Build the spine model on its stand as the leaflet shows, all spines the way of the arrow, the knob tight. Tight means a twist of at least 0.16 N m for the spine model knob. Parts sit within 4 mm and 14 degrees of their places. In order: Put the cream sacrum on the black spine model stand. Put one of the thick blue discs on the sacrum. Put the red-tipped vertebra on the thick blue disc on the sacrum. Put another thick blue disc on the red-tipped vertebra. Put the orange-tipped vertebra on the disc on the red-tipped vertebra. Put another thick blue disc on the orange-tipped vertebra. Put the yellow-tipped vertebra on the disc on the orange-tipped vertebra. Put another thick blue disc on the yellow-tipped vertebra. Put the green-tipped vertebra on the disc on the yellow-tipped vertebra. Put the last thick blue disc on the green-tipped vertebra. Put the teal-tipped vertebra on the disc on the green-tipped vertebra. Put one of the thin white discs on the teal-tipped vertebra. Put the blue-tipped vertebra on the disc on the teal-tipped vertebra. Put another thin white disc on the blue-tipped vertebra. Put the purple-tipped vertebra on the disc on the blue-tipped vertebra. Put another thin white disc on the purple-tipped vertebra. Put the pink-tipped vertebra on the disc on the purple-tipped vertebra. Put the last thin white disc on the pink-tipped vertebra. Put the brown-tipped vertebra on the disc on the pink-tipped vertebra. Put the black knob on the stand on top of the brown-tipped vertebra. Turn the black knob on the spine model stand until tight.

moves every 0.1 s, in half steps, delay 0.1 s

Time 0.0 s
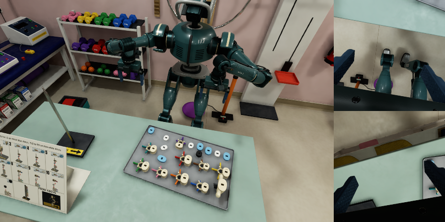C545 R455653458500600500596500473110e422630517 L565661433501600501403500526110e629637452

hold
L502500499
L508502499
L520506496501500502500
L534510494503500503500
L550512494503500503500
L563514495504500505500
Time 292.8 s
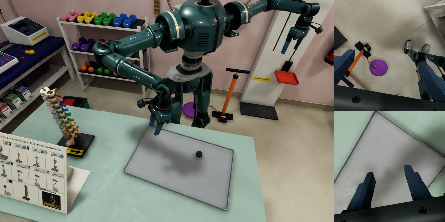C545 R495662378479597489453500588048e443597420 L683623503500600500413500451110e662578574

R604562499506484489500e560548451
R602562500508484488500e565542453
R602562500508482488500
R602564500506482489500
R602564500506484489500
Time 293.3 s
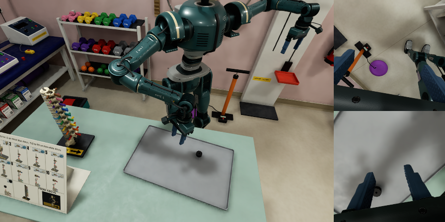C545 R519677378490599493442499581048e457607410 L683623503500600500413500451110e662578574

R598564502507484491500
R592560502507484491500
R572548502506488493500
R550532500504492494500
R526516500
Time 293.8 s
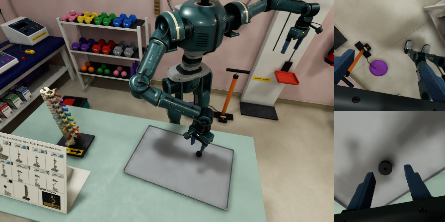C545 R545694378498600499431499572048e478620404 L684623503500600500413500451110e662578574

R509506501
hold
hold
R499514498
R499528498
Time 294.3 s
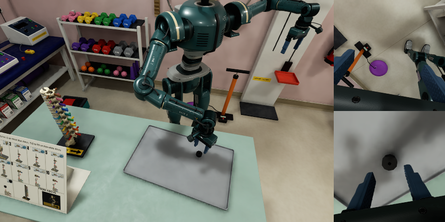C545 R547695378500600500430500571048e479621404 L683623503500600500413500451110e662578574

R500538500
R501538502
R501536502
R500532500
R500528500
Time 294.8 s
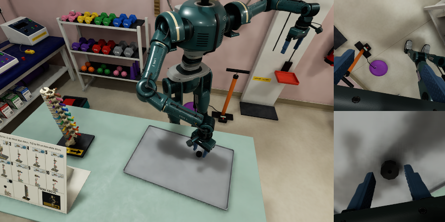C545 R547706378500600500430500571048e482625405 L683623503500600500413500451110e662578574

R500524500
R498514501
R498506501
hold
R500500500500500500493
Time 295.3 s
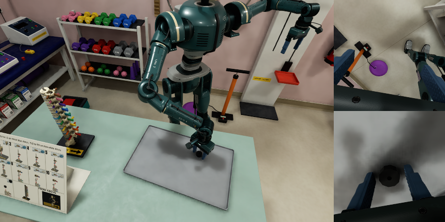C545 R546709378500600499430500571048e483626406 L683623503500600500413500451110e662578574

hold
hold
R500500500500500500493
hold
R500500500500500500493
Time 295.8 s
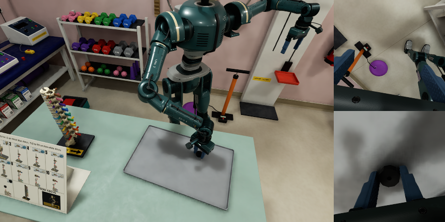C545 R546709378500600500430500571034e483626406 L683623503500600500413500451110e662578574

hold
R500500500500500500493
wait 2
R500498500
R500484500
R500466500
R500450500
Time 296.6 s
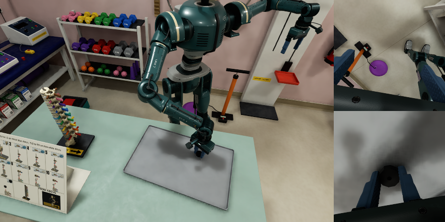C545 R546708378500600499430500571030e482626406 L683623503500600500413500451110e662578574

R502442499
R502446499
R500458500
R500478500
hold
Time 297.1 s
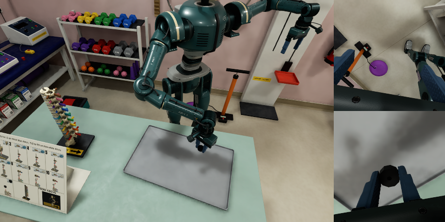C545 R547694378500600499430500571030e479621404 L683623503500600500413500451110e662578574

R500500500
hold
R498498501
R484488504
R467474510500502500500
R443458515e439466511
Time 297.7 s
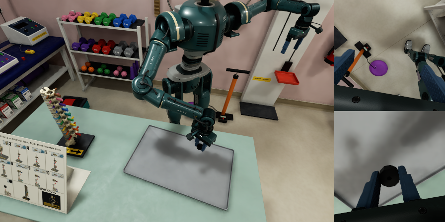C545 R543691379500600499430500571030e475619405 L684623503500600500413500451110e662578574

R424444521502502499500e423452518
R414436521502504499500
R412436518502504499500
R409436517503504501500
R409436515502504499500
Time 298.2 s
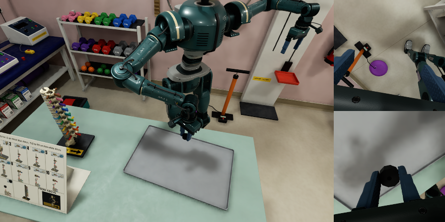C545 R522675384500600500432500574030e454606412 L683623503500600500413500451110e662578574

R408436513502506499500
R407436511502506499500
R408438509502506499500
R408440509502506499500
R407440507502506499500
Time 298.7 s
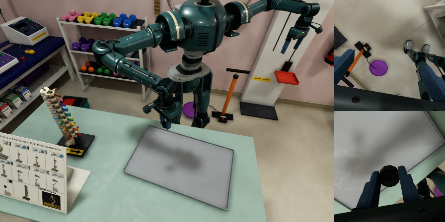C545 R497659388502600500436501577030e436589429 L683623503500600500413500451110e662578574

R405440506502506499500
R404440504502508499500e468458574
R403440502502508499500
R403444502502508499500
R401444503501508502500
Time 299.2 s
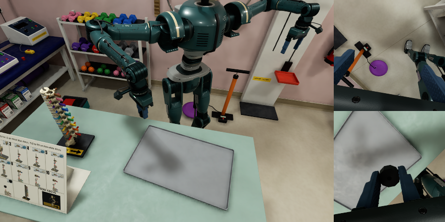C545 R472643389503600502441501581030e428577449 L683623503500600500413500451110e662578574

R403444502501508502500
R401446503500506500500
R400448501500506500500
R400450501500508500500e496492536
R399450502500508500500e498496525
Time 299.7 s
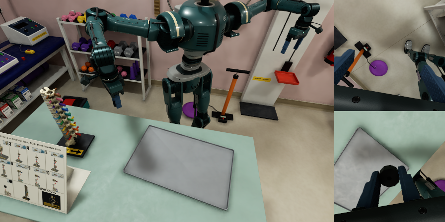C545 R446628390503600501447501585030e426572462 L683623503500600500413500451110e662578574

R398452504501508502500e499496518
R396454505501508502500
R396456505501508502500
R397458507499506503500
R395460508499506503500
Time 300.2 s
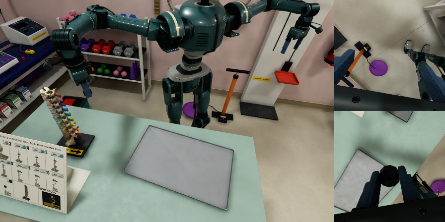C545 R419616392503600501453500588030e426571465 L683623503500600500413500451110e662578574

R394462510499506503500
R394466512500506504500
R397470513498506505500
R401476514498506505500
R420484512
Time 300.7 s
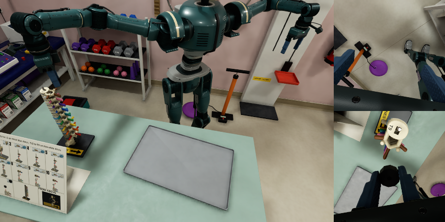C545 R394608395502600500457501590030e427570461 L683623503500600500413500451110e662578574

R446490510500502504500
R474494505
hold
hold
hold
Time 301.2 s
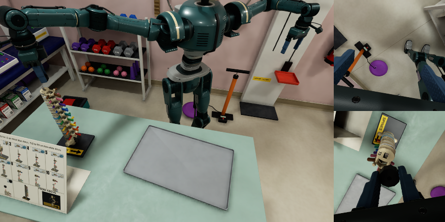C545 R385606397500600500458500591030e428570456 L684623503500600500413500451110e662578574

R489510494
R478518490
R477522488
R483520490
R489514494
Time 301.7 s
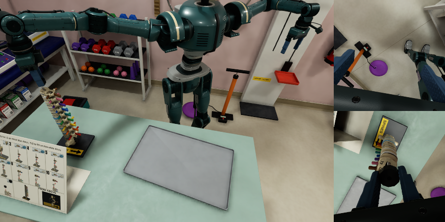C545 R380610395500600500458500591030e429572451 L683623503500600500413500451110e662578574

R495512498
R500510500
R500510500
R500510500
R500512500
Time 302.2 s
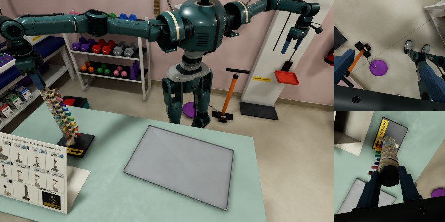C545 R380613395500600500458500591030e428573450 L684623503500600500413500451110e662578574

R500512500
R500510500
R500508500
hold
R499504498
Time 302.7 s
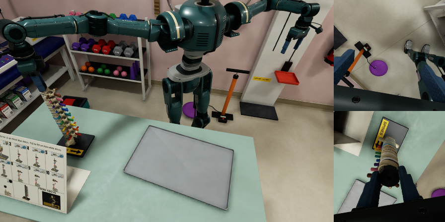C545 R380615395500600500459500591030e428573451 L684623503500600500413500451110e662578574

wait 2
R499502498500546500505
R500502500500592500500
R500502500500614500500
R500502500500614500500
R500502500500614500500e500494500
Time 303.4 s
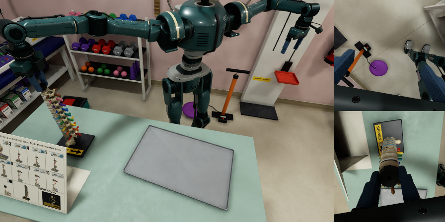C545 R380615395500600500520500598030e428573451 L683623503500600500413500451110e662578574

R500502500500616500500
R500502500500616500500
R500502500500614500500
R500502500500614500500
R500502500500616500500
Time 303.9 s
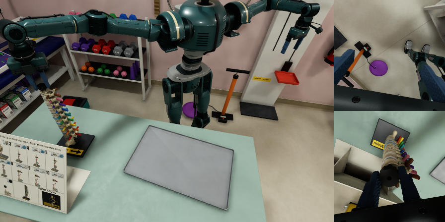C545 R380615395499600500597501522030e428573451 L683623503500600500413500451110e662578574

R502502499500614500500e502492499
R502502499500614500500
R502502499500616500500
R500502500500616500500
R500502500500616500500
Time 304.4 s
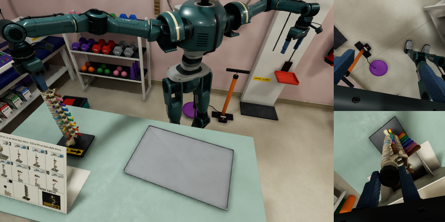C545 R380615395500600500576500435030e428572451 L683623503500600500413500451110e662578574

R501502497500614500500
R501502497500614500500
R501502497500614500500e503492501
R499502498500614500500
R499502498500616500500
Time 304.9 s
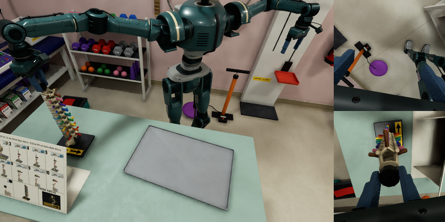C545 R380615395500600500472500404030e429570451 L684623503500600500413500451110e662578574

R499502498500616500500
R499502498500614500500
R499502498500614500500
R499502498500608500500e504488500
R499502498500570500500
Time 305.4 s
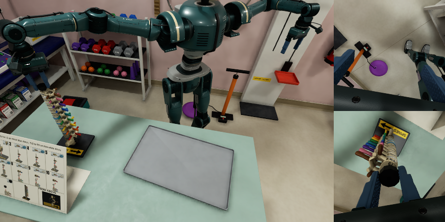C545 R380615395500600500406500465030e429570451 L684623503500600500413500451110e662578574

hold
R499500498500504500500
hold
R499502498500500500514
R499502498500500500511
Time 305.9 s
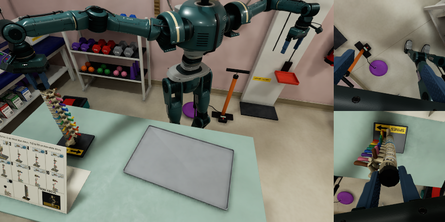C545 R380615395500600499401500485035e429569451 L684623503500600500413500451110e662578574

R500500500
hold
R501498502500492500500
R500500500500450500500
R500500500500406500500
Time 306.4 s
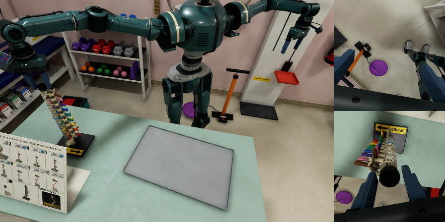C545 R380615395500600500404500472041e429569451 L683623503500600500413500451110e662578574

R500500500500384500500
R500500500500378500500
R500500500500378500500
R500500500500378500500
R500500500500378500500
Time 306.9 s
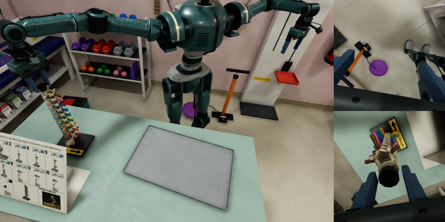C545 R380615395500600500480500402041e429571451 L683623503500600500413500451110e662578574

R500500500500378500500
R500500500500378500500
R500502500500380500500e501498502
R500502500500380500500
R501500502500380500500
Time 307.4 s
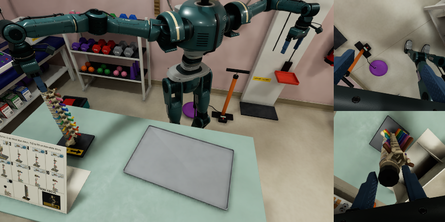C545 R380615395500600500578500437041e428571451 L683623503500600500413500451110e662578574

R500500500500378500500
R500500500500378500500
R500500500500378500500
R500500500500378500500
R500500500501378502500
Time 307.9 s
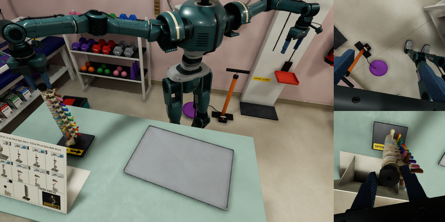C545 R380615395500600500591500541041e428573451 L683623503500600500413500451110e662578574

R500500500500378500500
R500500500500378500500
R500500500500386500500e500496500
R500500500500426500500
hold
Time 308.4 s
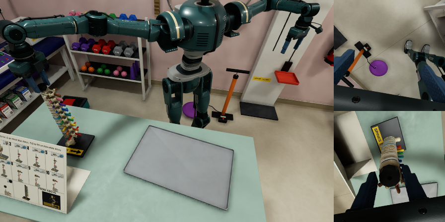C545 R380615395500600500518500598041e428573451 L683623503500600500413500451110e662578574

hold
hold
R500500500500500500495
hold
R500500500500500500495
hold
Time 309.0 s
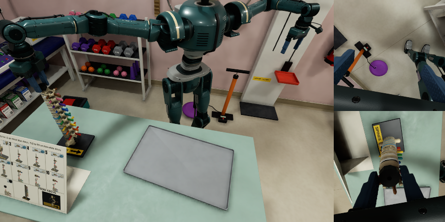C545 R380615395500600500516500599032e428573451 L683623503500600500413500451110e662578574

R500500500500500500495
hold
hold
hold
R500500500500526500495
R500500500500572500500
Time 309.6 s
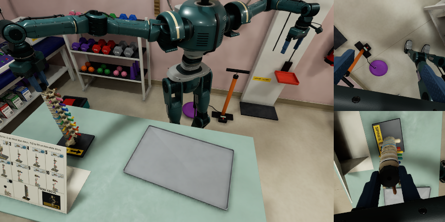C545 R380615395500600500518500598030e428573451 L683623503500600500413500451110e662578574

R500500500500608500500
R500500500500620500500
R500500500500622500500
R500500500500622500500
R500500500500622500500e503490501
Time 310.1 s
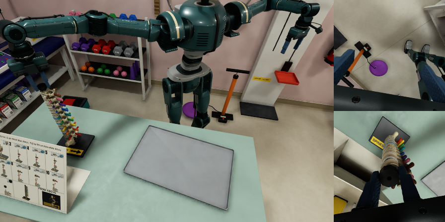C545 R380615395500600500592500540030e428573451 L683623503500600500413500451110e662578574

R500500500500622500500
R500500500500622500500
R502500499500620500500
R502500499500620500500
R502500499500620500500
